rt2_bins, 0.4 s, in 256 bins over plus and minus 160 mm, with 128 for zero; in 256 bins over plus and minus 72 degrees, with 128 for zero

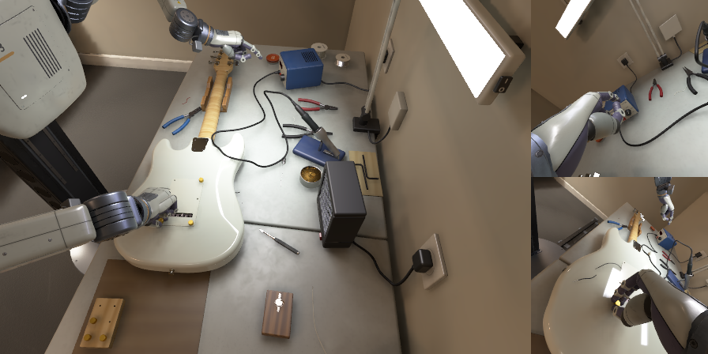R 436 -140 79, 0 -1 -100, -12 99 -1, 2, tips 15 38 124, 24 54 125, 6 57 125, -9 41 58, -21 40 52. L 429 464 138, 32 20 -93, -79 -48 -37, 0, tips 33 -78 94, 29 -110 121, 5 -40 64, -10 -37 59, -22 -37 54. Base. Camera 791 -405 716, -19 58 -79, 95 31 0

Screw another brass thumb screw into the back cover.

0 128 128 128 128 129 94 255 128 129 128 128 127 128 128 127 128 127 129 128 128 129 127 128 128 128 128 128 128 255 128 128 128 128 128 128 128 128 128 128 128 128 128 128 128 128 128 128
